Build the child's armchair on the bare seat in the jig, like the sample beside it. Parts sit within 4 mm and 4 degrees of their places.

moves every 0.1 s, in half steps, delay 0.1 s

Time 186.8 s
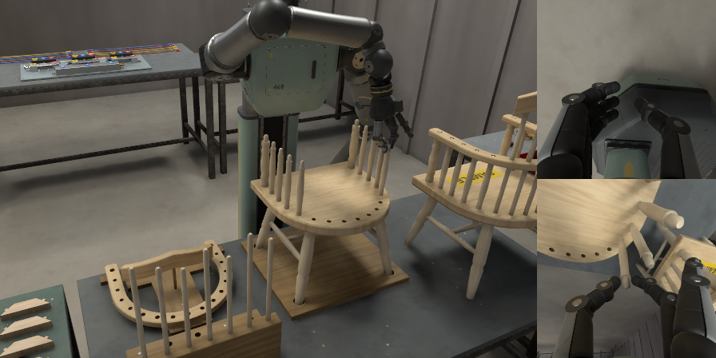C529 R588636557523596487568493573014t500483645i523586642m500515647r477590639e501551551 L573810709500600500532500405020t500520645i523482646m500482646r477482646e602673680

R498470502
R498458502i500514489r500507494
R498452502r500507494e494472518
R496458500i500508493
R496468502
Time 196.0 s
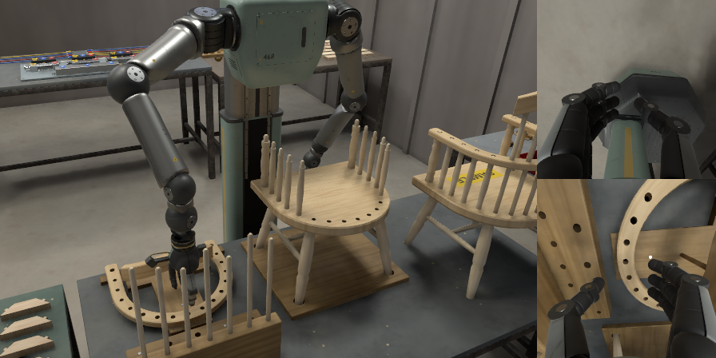C529 R450715488500600500457500590062t500459645i523539647m500539647r477539647e417588527 L553784710500600500543500410020t500520645i523482646m500482646r477482646e585647686

hold
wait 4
R502498502
hold
hold
hold
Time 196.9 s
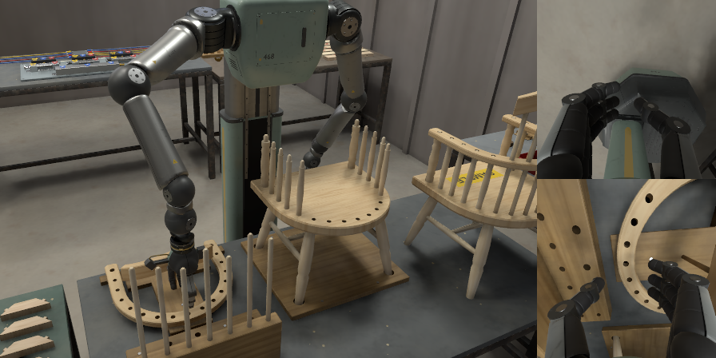C529 R450716488500600500457500590062t500459645i523539647m500539647r477539647e418588527 L553784710500600500543500410020t500520645i523482646m500482646r477482646e585647686

R502516500
R502534500
R502552502502502500500
R502562502
R500558502
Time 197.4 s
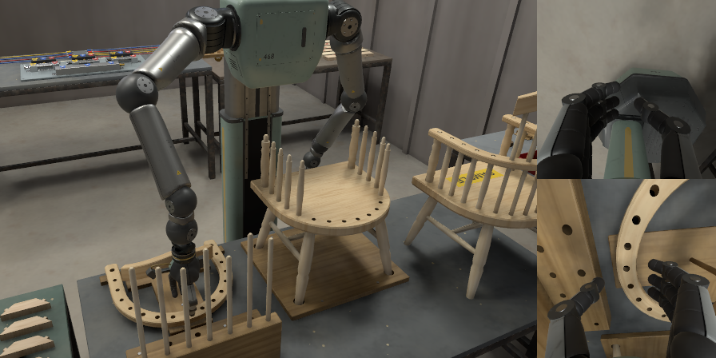C529 R451723488500600500457500590062t500459645i523539647m500539647r477539647e422593526 L553784710500600500543500410020t500520645i523482646m500482646r477482646e585647686

R500544502t500502500i500498500m500498500r500498500
R500532502t500505500i500495500m500495500r500495500
R502524502
R500514502t500502500i500499500m500499500r500499500
Rt500509498i500495499m500495499r500496499
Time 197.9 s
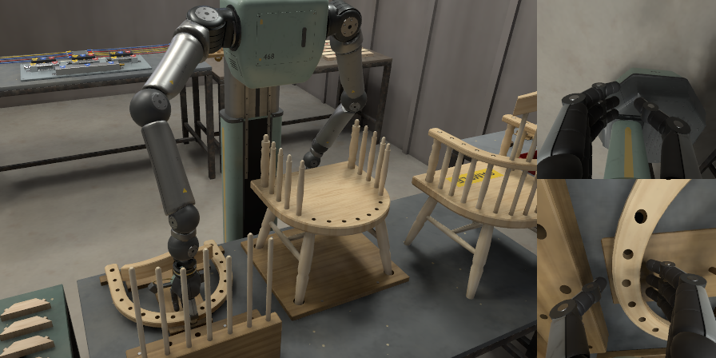C529 R451736488500600501458499591055t500462645i523535647m500535647r477535647e429602527 L553784710500600500543500410020t500520645i523482646m500482646r477482646e585647686

Rt500501500i500499500m500499500r500499500
Rt500506499i500496500m500497500r500497500
Rt500501500i500499500m500499500r500499500
Rt500504500i500496500m500496500r500496500
Rt500504500i500495500m500495500r500495500
Rt500504500
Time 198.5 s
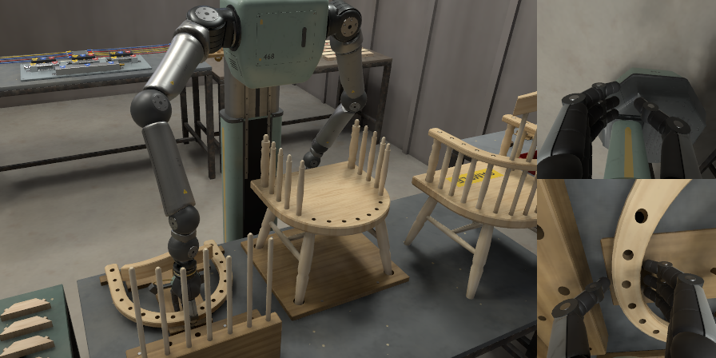C529 R451736488500600501458499591046t500468645i523531647m500531646r477532646e429603527 L553784710500600500543500410020t500520645i523482646m500482646r477482646e585647686

Rt500504500i500495500m500495500r500495500
Rt500504500i500500499m500495500r500495500
Rt500501500i500501500m500495500r500501500
Rt500499500i500501500m500495500r500501500
Rt500508498i500495499m500497499r500495499
Rt500517495i500490498m500492498r500490498
Rt500524492i500486497m500488497r500486497
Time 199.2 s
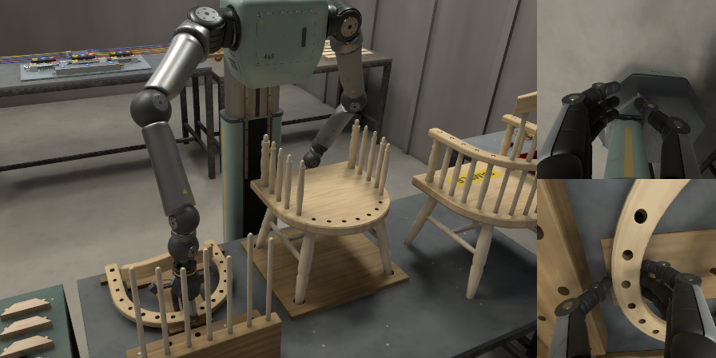C529 R451736488500600501458499591037t500471645i523529647m500526647r477529647e429603527 L553784710500600500543500410020t500520645i523482646m500482646r477482646e585647686

R502498502m500488496
R510498506500494500500t500523492i500487497m500487496r500487497
R518496512500488500500
R528496519500482500500
R532496521498478500500
